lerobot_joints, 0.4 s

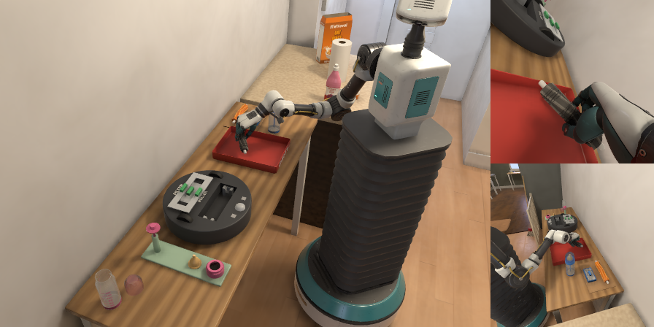R joints 0 24 109 20 -54 -8, 498 -338 74, 30 -13 -94, 93 24 26, 18, tips 14 24 124, 16 68 125, 6 45 63, -10 43 56, -22 42 50. Torso joints 424. Base. Camera 937 1092 1126, -24 -74 -62, -95 30 1
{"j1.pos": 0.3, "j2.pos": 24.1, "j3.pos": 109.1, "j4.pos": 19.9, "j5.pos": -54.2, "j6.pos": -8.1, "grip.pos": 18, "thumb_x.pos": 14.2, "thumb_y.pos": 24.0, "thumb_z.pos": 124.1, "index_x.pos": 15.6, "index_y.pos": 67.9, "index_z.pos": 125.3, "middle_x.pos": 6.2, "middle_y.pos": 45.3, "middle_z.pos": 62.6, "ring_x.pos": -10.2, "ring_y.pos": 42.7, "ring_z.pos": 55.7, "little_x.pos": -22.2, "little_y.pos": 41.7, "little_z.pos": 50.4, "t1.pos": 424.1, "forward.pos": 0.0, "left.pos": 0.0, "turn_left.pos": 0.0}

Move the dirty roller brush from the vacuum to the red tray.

{"j1.pos": 0.1, "j2.pos": 21.0, "j3.pos": 102.5, "j4.pos": 20.2, "j5.pos": -49.5, "j6.pos": -13.2, "grip.pos": 4, "thumb_x.pos": 16.2, "thumb_y.pos": 28.9, "thumb_z.pos": 123.2, "index_x.pos": 15.6, "index_y.pos": 63.9, "index_z.pos": 124.3, "middle_x.pos": 6.1, "middle_y.pos": 44.8, "middle_z.pos": 64.1, "ring_x.pos": -10.3, "ring_y.pos": 42.7, "ring_z.pos": 57.2, "little_x.pos": -21.2, "little_y.pos": 41.2, "little_z.pos": 51.8, "t1.pos": 424.1, "forward.pos": -0.1, "left.pos": 0.0, "turn_left.pos": 0.0}
